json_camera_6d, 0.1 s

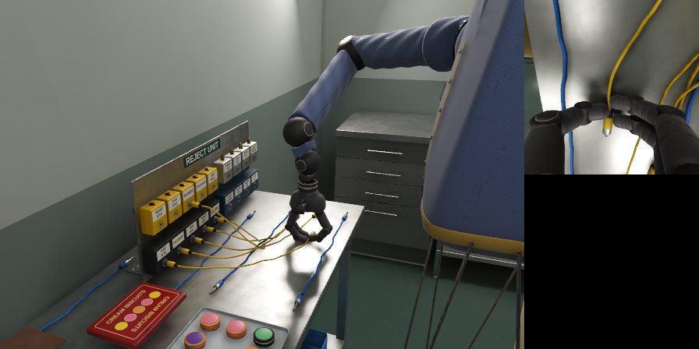R 146 209 1404, 4 93 36, -91 -12 40, 2, tips 0 -15 158, 15 6 160, -15 12 160. Base. Camera 689, -2 -94 -35
{"arm": {"position": [0.146, 0.209, 1.404], "rotation": [-0.412, 0.344, -0.844, -0.910, -0.116, 0.397], "gripper": 0.002, "thumb": [0.000, -0.015, 0.158], "index": [0.015, 0.006, 0.160], "middle": [-0.015, 0.012, 0.160]}, "base": [0.000, 0.000, 0.000]}

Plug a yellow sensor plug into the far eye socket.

{"arm": {"position": [0.146, 0.184, 1.394], "rotation": [-0.412, 0.344, -0.844, -0.910, -0.115, 0.397], "gripper": 0.000, "thumb": [0.000, -0.012, 0.156], "index": [0.015, 0.003, 0.158], "middle": [-0.015, 0.008, 0.158]}, "base": [0.000, 0.000, 0.000]}
